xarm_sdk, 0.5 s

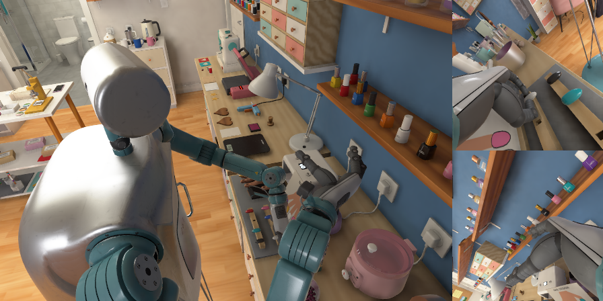R 471 -46 482, 10 98 14, 99 -9 -9, 96, tips 15 -12 123, 21 106 124, 4 106 125. L 420 90 23, 0 -1 -100, 0 100 -1, 5, tips 17 -32 105, 18 -61 106, 6 -43 68. Base. Camera 203 -489 863, 9 80 -59, 98 -18 -9
right.set_servo_cartesian([470.6, -46.1, 482.5, -32.8, -80.2, -62.9])
right.set_gripper_position(850)
right.move_thumb(15.0, -12.0, 123.1)
right.move_index(21.2, 105.6, 124.3)
right.move_middle(4.0, 106.3, 125.3)
left.set_servo_cartesian([419.7, 90.1, 23.1, -179.5, 0.1, 179.9])
left.set_gripper_position(44)
left.move_thumb(17.4, -32.1, 105.0)
left.move_index(18.2, -61.2, 106.1)
left.move_middle(6.4, -43.2, 68.3)
base.move(0.0, 0.0, 0.0)

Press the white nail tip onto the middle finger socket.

right.set_servo_cartesian([471.0, -46.1, 482.4, -32.9, -80.2, -62.8])
left.set_servo_cartesian([420.1, 90.8, 22.6, -179.7, 0.0, 179.8])
left.set_gripper_position(6)
left.move_thumb(17.4, -35.0, 105.1)
left.move_index(18.2, -58.0, 106.1)
left.move_middle(6.4, -44.2, 65.1)
base.move(-0.2, -0.2, 0.0)
